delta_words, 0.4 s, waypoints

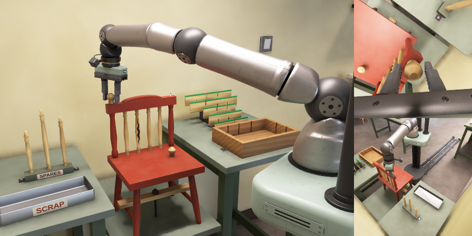R -244 301 1189, -7 100 4, -91 -8 40, 39. Base. Camera 585, 0 30 95, 100 1 0

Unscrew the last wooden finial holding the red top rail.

R left 1 near 1 tipnear 3 cw 51 tipleft 2 B500500500
